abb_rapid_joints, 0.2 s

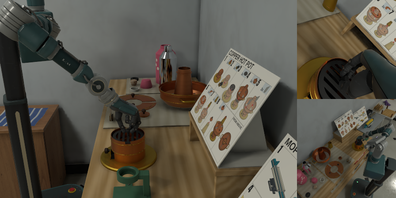R joints 55 117 -99 112 86 -9 6, 281 -529 118, 2 0 -100, 99 -14 2, 9, tips 15 33 124, 24 55 125, 6 59 125, -10 43 56, -22 42 51. Torso joints 735. Base. Camera -63 -1535 623, 37 86 -34, 92 -40 -1
MoveAbsJ [54.6,117.5,-99.0,112.1,85.9,-8.5,5.5], vmax, fine, tool0;
g_MoveTo 8.9;
Set_thumb [15.3,32.6,124.1];
Set_index [23.5,54.6,125.1];
Set_middle [5.8,58.6,125.1];
Set_ring [-10.3,42.6,56.3];
Set_little [-22.1,42.0,51.1];
Set_torso [734.8];
Set_base [0.0,0.0,0.0];

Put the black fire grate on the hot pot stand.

MoveAbsJ [56.7,115.7,-102.4,110.7,79.4,-7.3,11.0], vmax, fine, tool0;
g_MoveTo 0.0;
Set_thumb [16.0,45.2,120.4];
Set_index [22.6,48.5,122.8];
Set_middle [5.7,50.9,121.4];
Set_ring [-10.6,42.2,55.8];
Set_little [-21.7,42.0,51.1];
